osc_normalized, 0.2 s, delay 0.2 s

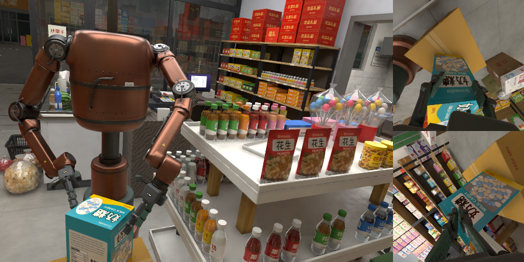R 428 -191 914, 94 13 -31, -34 29 -89, 5. L 625 18 918, -1 -47 -88, 71 -63 32, 80. Camera 1469 -173 1585, -86 41 -30, 40 91 12

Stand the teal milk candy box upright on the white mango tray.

[0.045, 0.054, 0.002, 0.005, -0.012, -0.001, 0.99, -0.049, -0.049, -0.001, 0.005, 0.006, 0.001, -0.16]
